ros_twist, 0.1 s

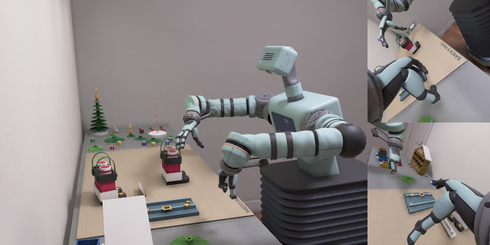R 556 94 176, -7 39 -92, 72 65 22, 81, tips 13 -29 91, 17 107 92, 3 108 93. L 514 353 96, 0 -1 -100, -9 100 -1, 23, tips 14 -15 90, 14 -64 92, 5 -37 62. Base. Camera 858 1347 539, -21 -96 -20, -98 22 -3

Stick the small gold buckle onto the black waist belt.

right_twist: {linear: {x: 0.014, y: 0.048, z: -0.184}, angular: {x: -0.60, y: -0.12, z: 0.16}}
right_gripper: {position: 0.081}
right_thumb: {thumb_x: 0.000, thumb_y: 0.014, thumb_z: 0.005}
right_index: {index_x: 0.000, index_y: -0.023, index_z: 0.016}
right_middle: {middle_x: 0.000, middle_y: -0.025, middle_z: 0.016}
left_twist: {linear: {x: 0.082, y: -0.047, z: -0.022}, angular: {x: 0.00, y: 0.02, z: 0.72}}
left_gripper: {position: 0.023}
left_thumb: {thumb_x: 0.000, thumb_y: 0.000, thumb_z: 0.000}
left_index: {index_x: 0.000, index_y: 0.000, index_z: 0.000}
left_middle: {middle_x: 0.000, middle_y: 0.000, middle_z: 0.000}
cmd_vel: {linear: {x: 0.000, y: 0.000}, angular: {z: 0.00}}
